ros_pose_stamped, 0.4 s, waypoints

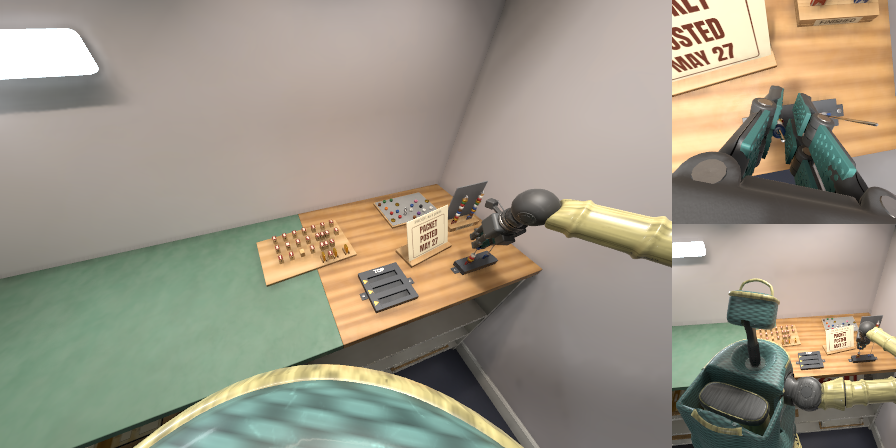R 695 -385 130, 40 3 -91, 7 -100 0, 14. Base. Camera 133 10 669, 73 10 -68, 14 -99 0
pose: {position: {x: 0.6951, y: -0.3847, z: 0.1301}, orientation: {x: -0.978, y: -0.037, z: -0.206, w: 0.007}}
gripper: {position: 0.0142}
base: {forward: 0.0000, left: 0.0000, turn_left: 0.000}

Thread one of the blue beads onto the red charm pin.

pose: {position: {x: 0.6951, y: -0.3847, z: 0.1061}, orientation: {x: -0.978, y: -0.036, z: -0.207, w: 0.007}}
gripper: {position: 0.0123}
base: {forward: 0.0002, left: 0.0000, turn_left: -0.001}
